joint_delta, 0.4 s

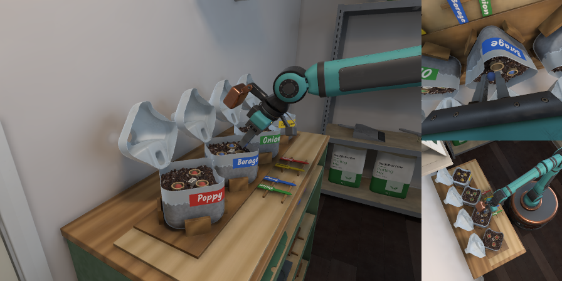R joints -24 -10 111 -5 44 8, 628 243 148, 54 18 -82, -32 95 0, 17. Camera 124 787 436, 73 -59 -36, -64 -77 -2

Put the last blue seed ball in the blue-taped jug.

R484511507489482522498
